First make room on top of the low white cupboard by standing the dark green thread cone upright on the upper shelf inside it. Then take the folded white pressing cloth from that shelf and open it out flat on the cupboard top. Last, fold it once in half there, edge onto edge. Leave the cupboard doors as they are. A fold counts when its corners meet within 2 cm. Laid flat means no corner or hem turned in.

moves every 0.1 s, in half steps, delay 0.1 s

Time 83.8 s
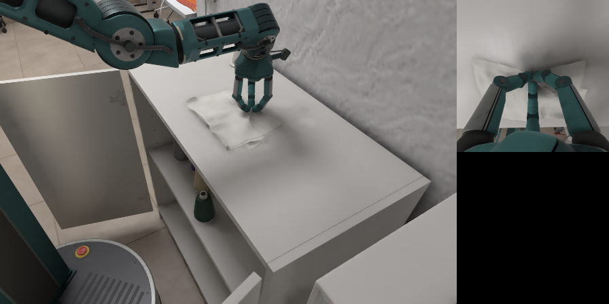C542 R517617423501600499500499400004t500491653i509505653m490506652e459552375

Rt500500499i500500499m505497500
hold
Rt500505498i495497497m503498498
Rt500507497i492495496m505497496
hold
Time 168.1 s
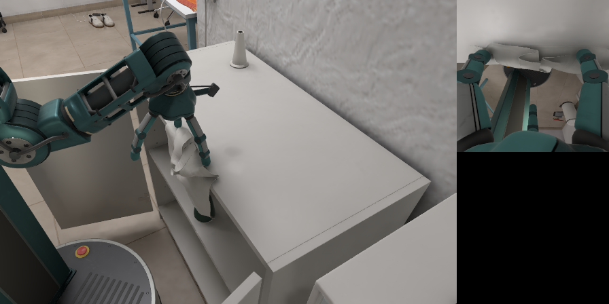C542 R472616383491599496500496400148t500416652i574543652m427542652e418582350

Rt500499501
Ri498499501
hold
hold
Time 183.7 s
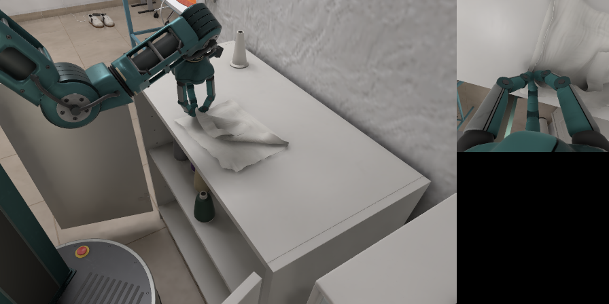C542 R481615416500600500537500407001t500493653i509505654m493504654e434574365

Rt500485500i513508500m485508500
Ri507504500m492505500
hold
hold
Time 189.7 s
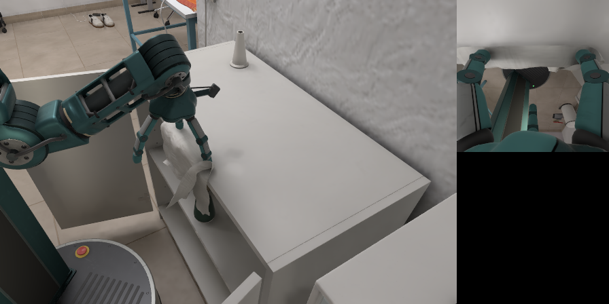C542 R471617382494600497500497400148t500416652i573542652m427542653e417582349

Ri499499500
R500502500
R499502498500500500500
hold
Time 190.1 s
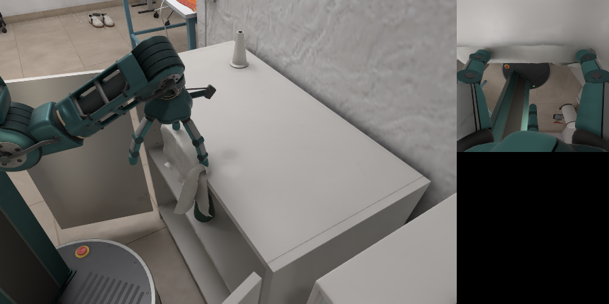C542 R471617381494600497500497400148t500416652i573542652m427542653e415583348

hold
hold
hold
hold
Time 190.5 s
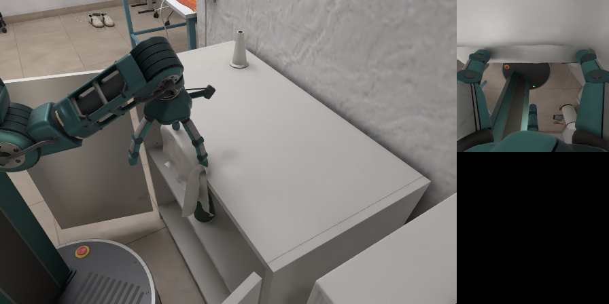C542 R471617381494600497500497400148t500415652i573542652m427542653e415583348

Ri499499501
hold
hold
hold
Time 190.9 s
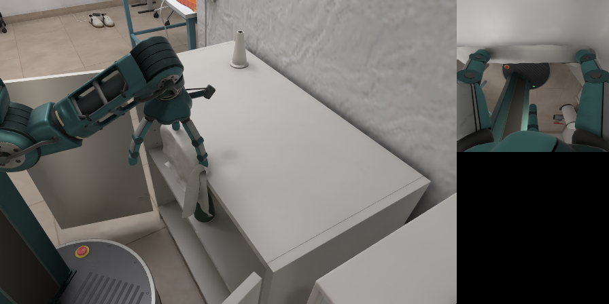C542 R471617381495600497500497400148t500415652i573542652m427542653e415583348

hold
Rt500501501
R505502507499500503500
R518500519496500506500
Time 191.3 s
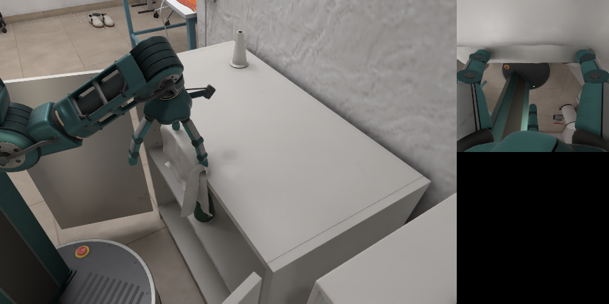C542 R471617381494600497500497400148t500415652i573542653m427542653e415583348

R532498532493500509500
R542498541494500511500
R546498546494500511500
R546498546493500509500i501500500
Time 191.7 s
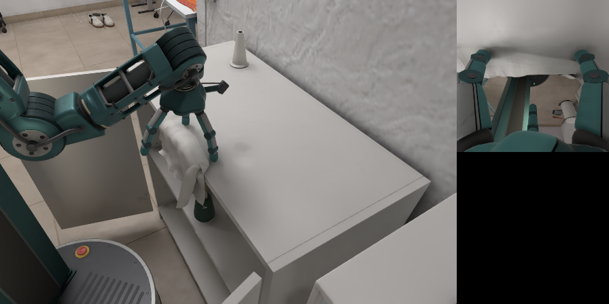C542 R477616387488599494500494400148t500416653i572542653m427542653e424580352

R540498540494500507500
R522500523
R507500508498500501500t500500499
hold
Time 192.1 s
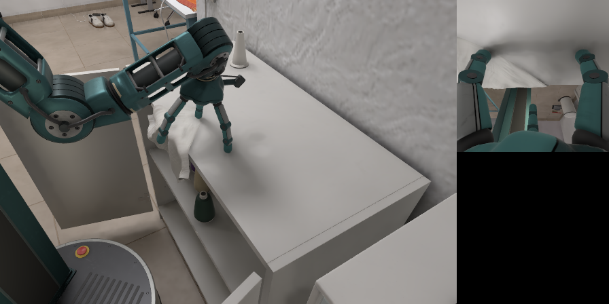C542 R484616394484598491501491400148t500416653i573542653m427542653e434576358

hold
hold
hold
hold
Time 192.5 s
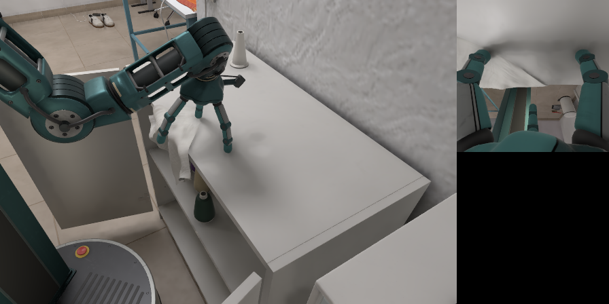C542 R483616394484598490501490400148t500416652i573542653m427542653e434576358

hold
hold
hold
Rt500499501
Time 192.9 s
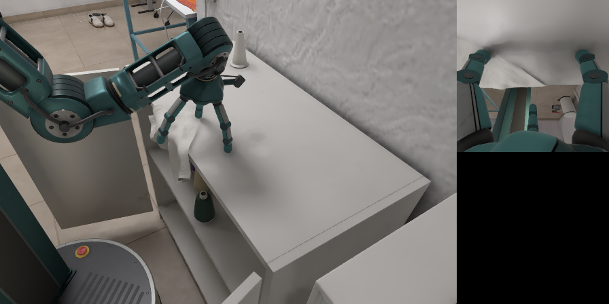C542 R483616394484598490501490400148t500416652i573542653m427542653e434576358

hold
hold
hold
hold
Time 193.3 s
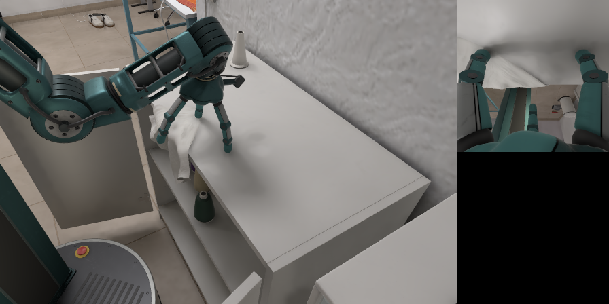C542 R483616394484598491501491400148t500415653i573542653m427542653e434576358

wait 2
Rt500501499
hold
R500500504495506498500
R500494511487516494500
R500492517484526493500
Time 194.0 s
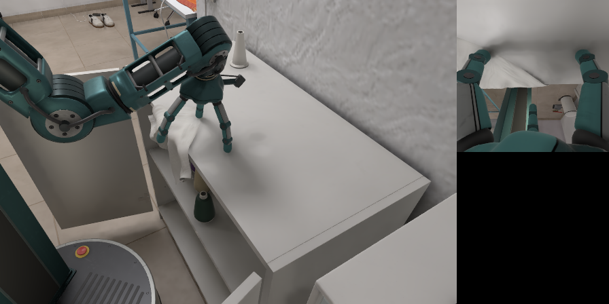C542 R483615394484598489498489401148t500416652i573542653m427542653e434576358

R502494521484532493500
R503496525487536494500
R504498526490538497500
R507498527493538499500
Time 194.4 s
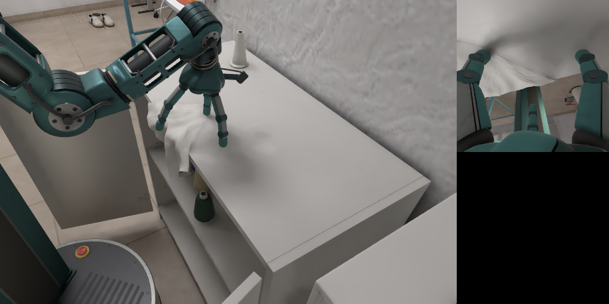C542 R484613398485597484475480405148t500416652i573542653m427542653e433575361

R507500529493538499500
R507500529494538500500
R506500530494538500500t500499501
R504500522496530500500
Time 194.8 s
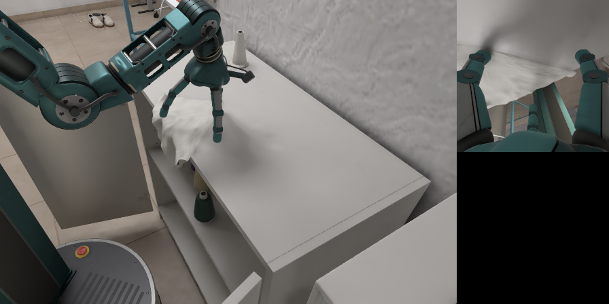C542 R485613404481597485451477416148t500417652i573542653m427542653e434574365

R503502512
R501504502498504501500t500499500
hold
Rt500499499
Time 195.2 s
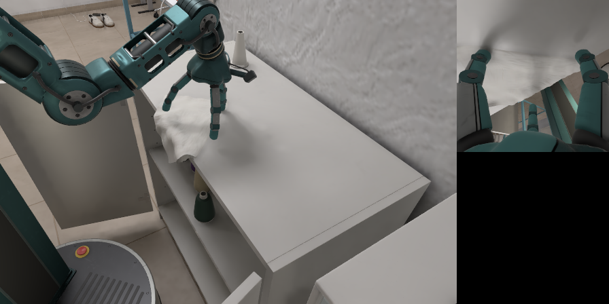C542 R485613407480597486442477422148t500416653i573542653m427542653e435573367

hold
hold
hold
hold
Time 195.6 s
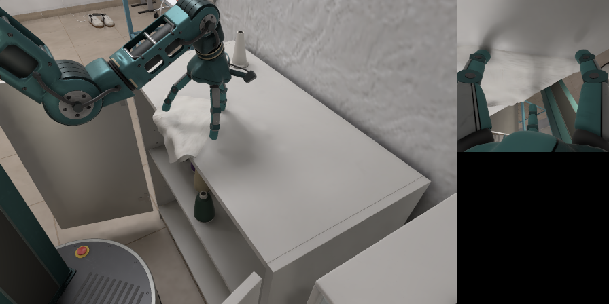C542 R485613407480597486442477422148t500416652i573542653m427542653e434573367

hold
hold
hold
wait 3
R522502513496500501500
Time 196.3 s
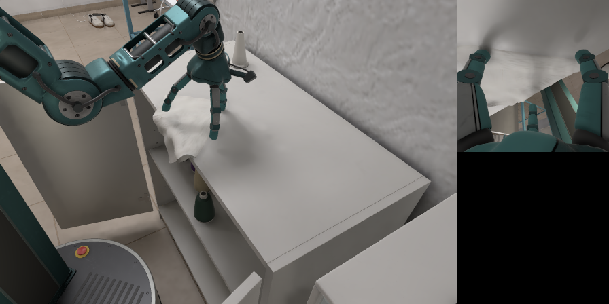C542 R485613407480597486442477422148t500415652i573542653m427542653e434573367

R543502526496500500500
R554502532495498498500
R554504532
R552504533497500497500
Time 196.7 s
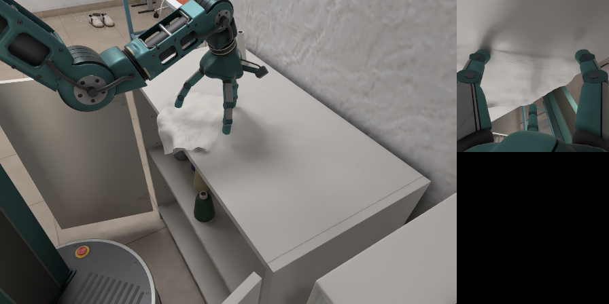C542 R495613412481597484443476422148t500416652i573542653m427542653e442567372

R551504531495500498500
R551504531494498496500
R553504530496498495500
R552504533496498495500
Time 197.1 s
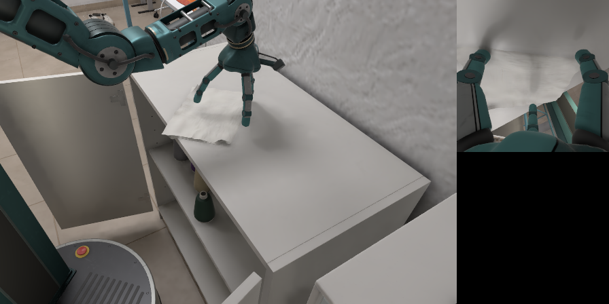C542 R505612418484597482442476422148t500416652i573542653m427542653e449560377

R551504531496500495500
R546504529496500495500
R542504524496498495500
R533504519
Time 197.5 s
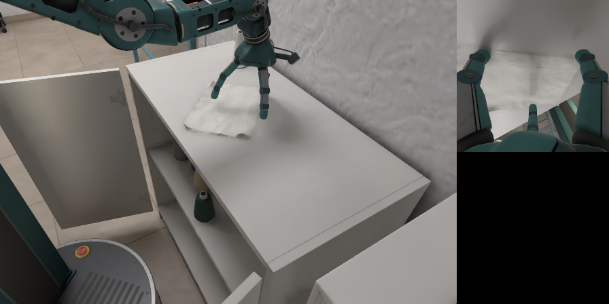C542 R515613424488597480442476422148t500416652i573542653m427542653e457548384

R519504510497500499500
R505504502
hold
hold
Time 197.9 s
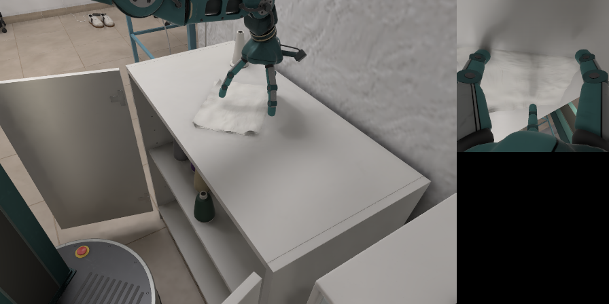C542 R519613426489597479442477422148t500415652i573542653m427542653e463536388

R495486498
R488468498
R472450500
R456442503500498500500
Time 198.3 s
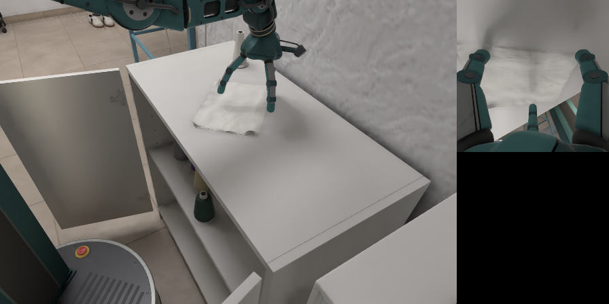C542 R517607426489597479442476422148t500415652i573542653m427542653e459543386

R439450509507490497500
R428464520516482496500
R419478528519476494500
R416484532519474494500
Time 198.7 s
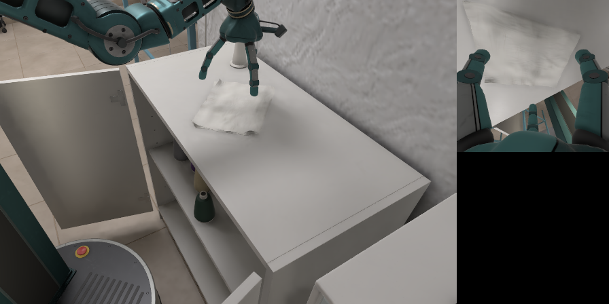C542 R505599429494599485448484416148t500415652i573542653m427542653e451554384

R415486534519472494500
R420488532520474496500
R448492521514482497500
R479498506
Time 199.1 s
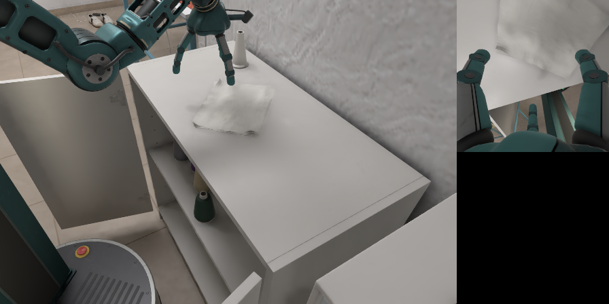C542 R488596437501600499465500406148t500415652i573542653m427542653e438566380

R498500501
R502500499501500502500
hold
R500500500
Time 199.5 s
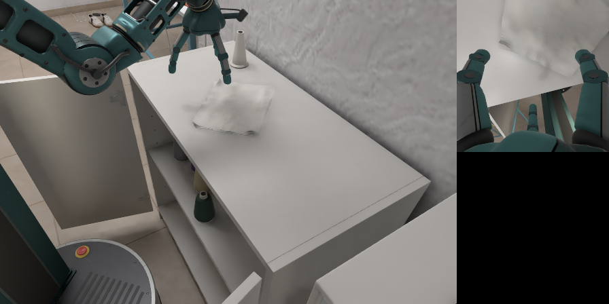C542 R487596437500600500466500406148t500415652i573542653m427542653e437567379

R501502502498500501500
R509518505487502505500
R518538508476502510500
R522548511469502514500
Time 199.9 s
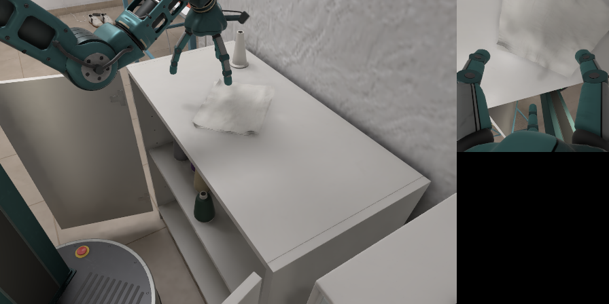C542 R489600438496600491465491407148t500415652i573542653m427542653e440563383

R519548510470502512500
R511544506481502507500
R500542500493500503500
R491530499
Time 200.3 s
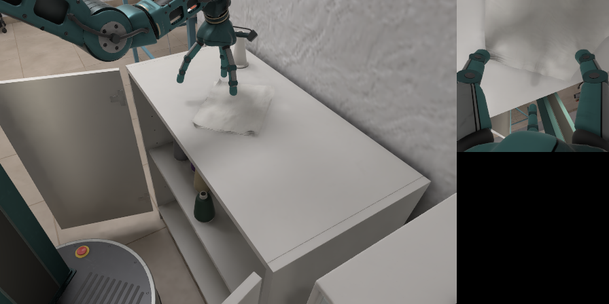C542 R491609439489597477466475410148t500415652i573542653m427542653e445555389

R484518502
R483510505
R484508504
R488506503
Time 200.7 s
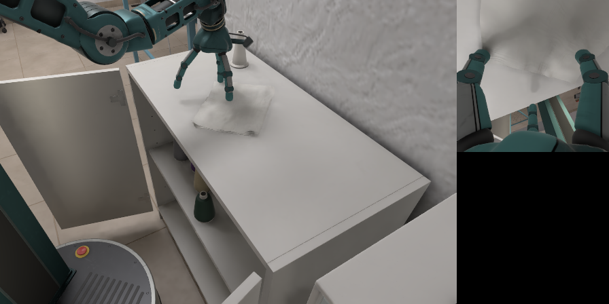C542 R488612439490597477466475409148t500415652i573542653m427542653e443557389

hold
Rt500501501
hold
R500500500
R499488498
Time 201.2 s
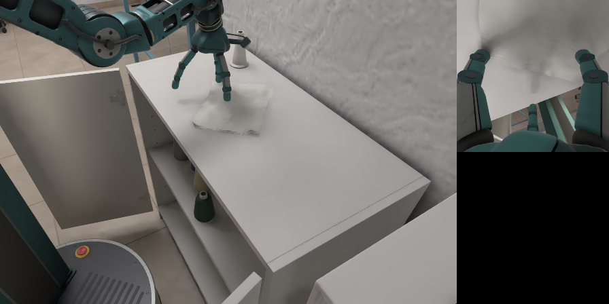C542 R487612440490597478466476409148t500415653i573542653m427542653e442558389

R499470498500500500500t500501500
R500454496509500496500
R501446491520498492500
R499444486530498488500
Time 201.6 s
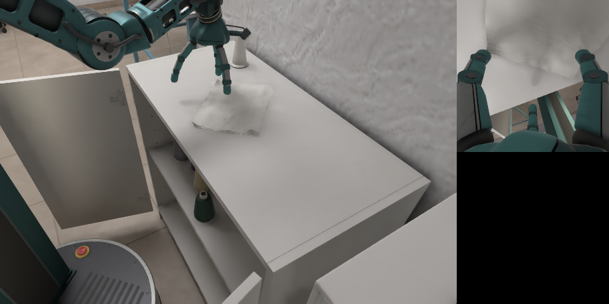C542 R488604439493599485466483408148t500416653i573542653m427542653e441561386

R498442484532498487500
R497462488522498491500
hold
R500500500
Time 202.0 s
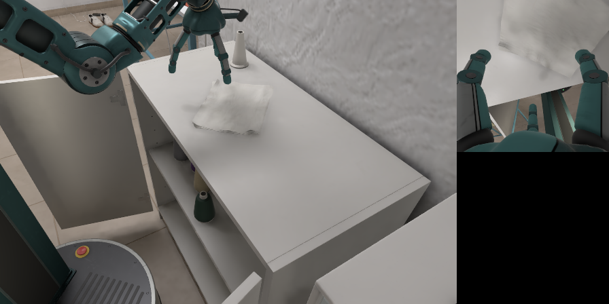C542 R487596437500600501466501406148t500416653i573542653m427542653e438566380

hold
R499496498
R485472478500490500500
R468442459500478500500
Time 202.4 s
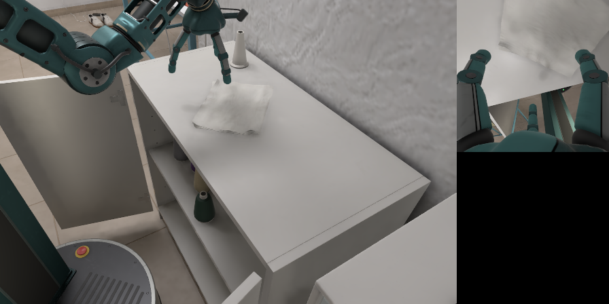C542 R487596437500600500467500406148t500416653i573542653m427542653e438566379

R457424446500472500500
R455424447500472500500
R471450464498482501500
R488480486
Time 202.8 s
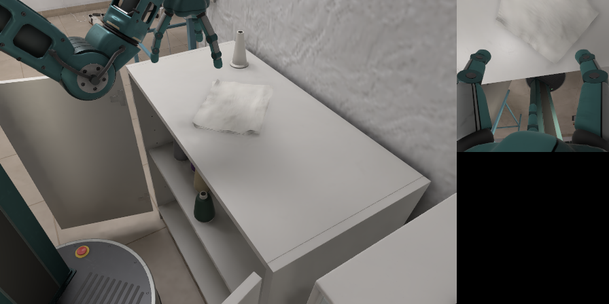C542 R478580426501600501485501401148t500416653i573542653m427542653e438567377

hold
hold
hold
hold
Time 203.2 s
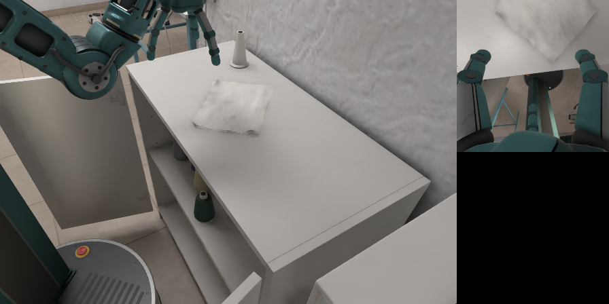C542 R478580426500600500486500401148t500416653i573542653m427542653e439567377

hold
hold
hold
hold
